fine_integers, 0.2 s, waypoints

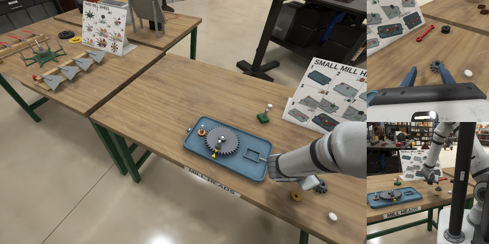R 484 288 80, 81 -14 -57, -17 -99 0, 57. Base. Head 65 49. Camera -44 221 669, 28 60 -75, 91 -42 0
48413,28760,7994,27077,-2355,14106,5723,0,0,0,11394,8501

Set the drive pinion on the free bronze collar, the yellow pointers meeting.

49701,25486,7654,26717,-3220,13918,5723,49,13,-15,11388,8500
